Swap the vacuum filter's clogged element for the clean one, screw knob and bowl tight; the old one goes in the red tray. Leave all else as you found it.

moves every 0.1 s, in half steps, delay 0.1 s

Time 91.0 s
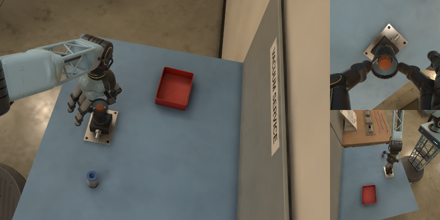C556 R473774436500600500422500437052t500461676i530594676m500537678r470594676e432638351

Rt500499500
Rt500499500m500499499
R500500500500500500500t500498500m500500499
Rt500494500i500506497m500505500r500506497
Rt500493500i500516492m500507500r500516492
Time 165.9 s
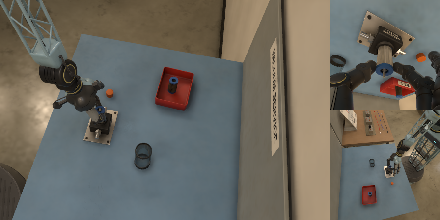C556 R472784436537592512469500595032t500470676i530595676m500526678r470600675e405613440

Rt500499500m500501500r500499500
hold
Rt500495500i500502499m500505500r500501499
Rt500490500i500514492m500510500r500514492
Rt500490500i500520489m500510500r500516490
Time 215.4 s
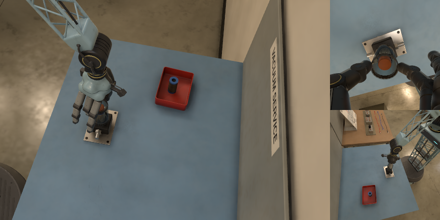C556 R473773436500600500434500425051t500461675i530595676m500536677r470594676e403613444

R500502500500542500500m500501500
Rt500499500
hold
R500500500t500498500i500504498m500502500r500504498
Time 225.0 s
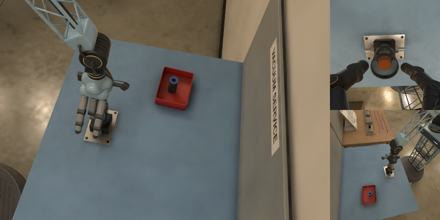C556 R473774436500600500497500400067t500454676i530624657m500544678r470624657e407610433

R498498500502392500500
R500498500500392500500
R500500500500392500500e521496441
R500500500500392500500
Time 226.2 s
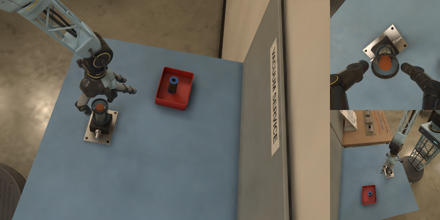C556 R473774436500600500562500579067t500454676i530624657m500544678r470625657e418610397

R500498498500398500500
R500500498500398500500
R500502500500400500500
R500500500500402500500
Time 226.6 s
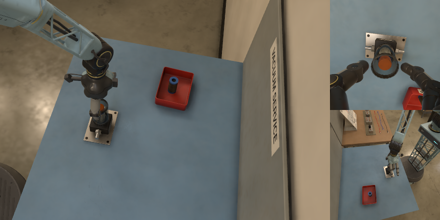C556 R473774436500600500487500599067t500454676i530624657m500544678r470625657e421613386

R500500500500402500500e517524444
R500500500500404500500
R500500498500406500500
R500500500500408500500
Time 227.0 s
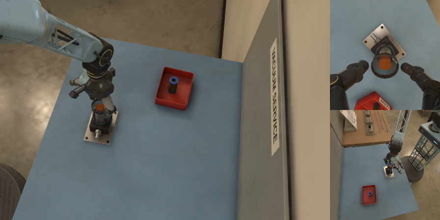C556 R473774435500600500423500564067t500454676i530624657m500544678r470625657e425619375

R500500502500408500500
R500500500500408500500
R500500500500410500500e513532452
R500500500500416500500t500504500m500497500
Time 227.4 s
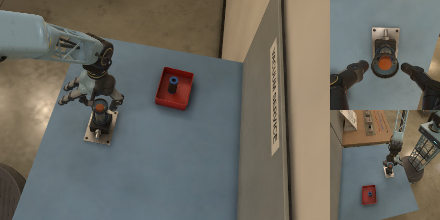C556 R473774436500600500400500498067t500454676i530624657m500544678r470625657e428625365

R500502500500426500500t500507500m500493500
R498500500500450500500t500510500m500490500
R498500500500480500500t500504500i500500501m500494500r500499501
Rt500514497i500497503m500479495r500495504
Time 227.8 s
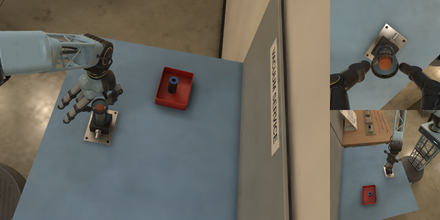C556 R473774435500600500412500453055t500460676i530624657m500537678r470625657e429629360

R500500500500500500500t500526492i500493506m500462486r500493506
Rt500534488i500493506m500453479r500492506
Ri500492506m500454480r500492506
R500498500500522500500t500534489i500492506m500452479r500492506
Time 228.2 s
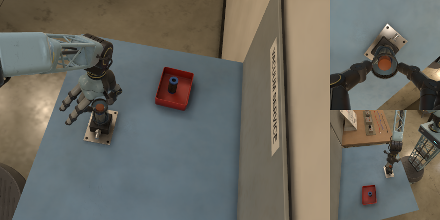C556 R473774436500600500412500453050t500462675i530618662m500535677r470617663e429629360

R500498500502554500500i500492506r500492505
R498498500500576500500i500492505r500492505
R498498500500586500500i500492505r500492505
R500498500500590500500i500492505r500492505e487472538
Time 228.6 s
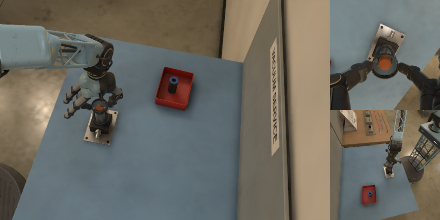C556 R473774436500600500400500494050t500462675i530608669m500535677r470607669e427624367

R498498500500592500500i500492505r500492504
R500498500500594500500i500493504r500491504
R500500500500594500500
R500500500500594500500
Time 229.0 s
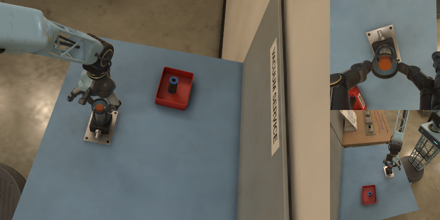C556 R473774436500600500421500561050t500462675i530600675m500535677r470597674e424618377

R500498500500596500500e487478544
R500500500500598500500
R500500500500598500500
R500500500500600502500
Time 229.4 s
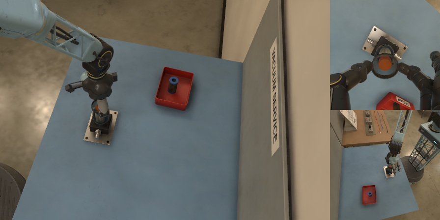C556 R473774436500600500483500599050t500463675i530598675m500536677r470595675e421613387

R500500500500602502500
R500500500500604500500
R500500500498604500500
R500500500500606500500
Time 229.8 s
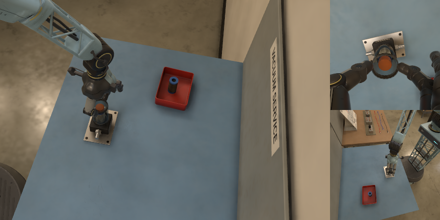C556 R473774436500600500558500582050t500463675i530598675m500536677r470595675e418610399

R500500500500608500500
R500500500500608500500
R500500500498608500500
R500500498498608500500
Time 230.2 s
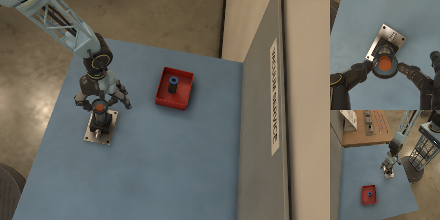C556 R473774436500600500599500513050t500462675i530598675m500536677r470595675e414608411

R500500498500608500500
R500500498500608500500e487500544
R498500500500608500500
R498500500500608500500
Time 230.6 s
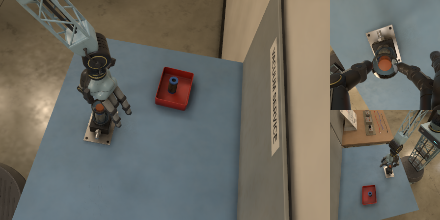C556 R473774436500600500576500435050t500462675i530598675m500536677r470595675e411608421

R498500500500608502500
R498502498500608502500
R498502498500606500500
R498500500498604500500
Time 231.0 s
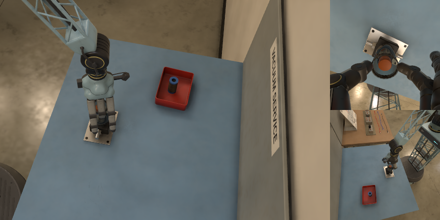C556 R473774436500600500503500400050t500462675i530598675m500536677r470595675e407610433

R498502500500598500500
R498502500500574500500
R498500500500548500500
R500502500500538500500
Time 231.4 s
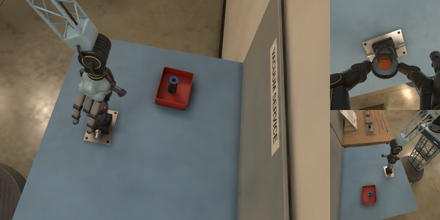C556 R473774436500600500443500418050t500462675i530598675m500535677r470595675e404612442

R498502500500538500500
R498500500500540500500
R500502500500536500500
R500502500500522500500
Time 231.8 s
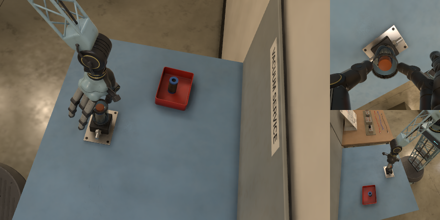C556 R473774436500600500422500438050t500462675i530598675m500536677r470595675e402614446

hold
hold
R500498498500500500500t500524493i500499500m500464487
R500498498500494500500t500507499m500489498
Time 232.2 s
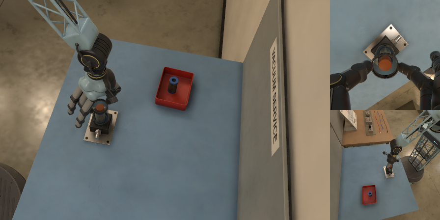C556 R473774436500600500419500441050t500463675i530598675m500536677r470595675e402614446

Rt500499500i500501500m500500501
Ri500501500m500501500
R500498500
Rt500500499
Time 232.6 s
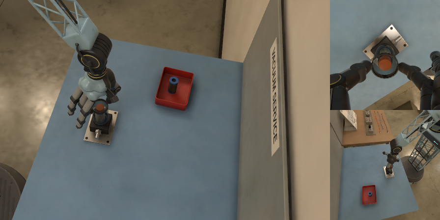C556 R473774436500600500421500439055t500460675i530599675m500538678r470595675e402614446

Rt500497500i500501499m500502500r500502499
Rt500498500i500506497r500507497
R500484500500498500500t500495500i500511494m500505500r500512494
R498466500502494498500t500492500i500515491m500508500r500518490
R496440498502480490500t500490500i500512492m500510500r500518488
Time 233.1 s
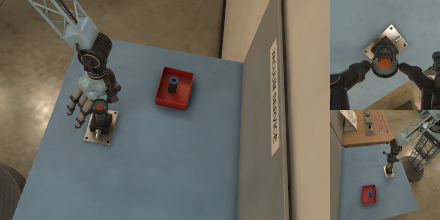C556 R474773436500600500421500438059t500458675i530604672m500540678r470602673e402613446

R494420496504464482500t500488500i500509493m500511500r500515489
R486416496503452476500t500488500i500506495m500512500r500510492
R480422494501446472500t500488500i500505496m500511500r500506495
R472428491499444468500
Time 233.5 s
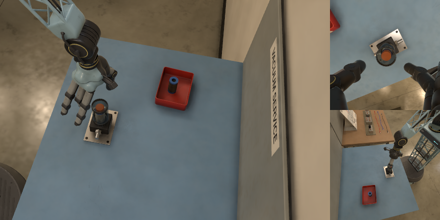C556 R472757435512599504439510421084t500446675i530615665m500553678r470621660e391599436

R464432487497442468500i500505496m500504500r500502498
R464440487493448470500i500505496
R472454491495464476500i500505495
R482474496496478486500
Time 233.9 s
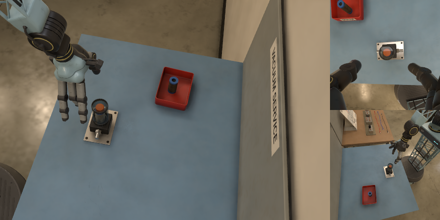C556 R465741433534593511485517403099t500438675i530621660m500560678r470624657e373582413

R492490498498490494500i500504496
R498498500i500503497
Ri500503497
hold
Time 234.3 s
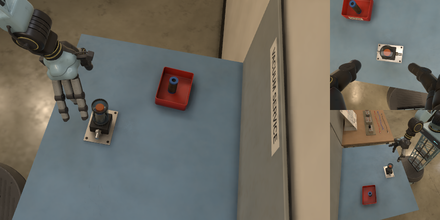C556 R463739433538592512492516402099t500438675i530620661m500560678r470624657e371581411

Ri500503497
Ri500503497
Ri500506495
Ri500507494
Ri500508493
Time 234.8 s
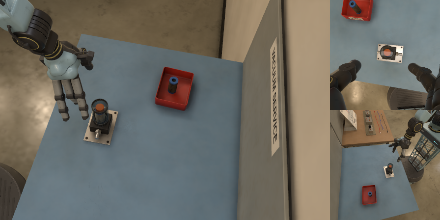C556 R463739433538592512492516402099t500438675i530620661m500560678r470624657e371581411

Ri500503497
hold
hold
hold
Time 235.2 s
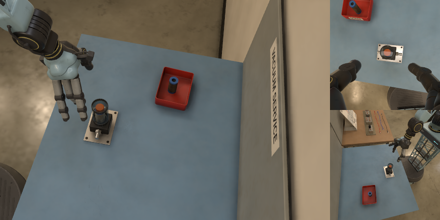C556 R463739433538592512492516402099t500438675i530624657m500560678r470624657e371581411

hold
hold
hold
hold
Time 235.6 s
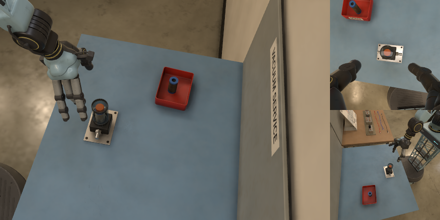C556 R463739433538592512492516402099t500438675i530625657m500560678r470624657e371581411

done
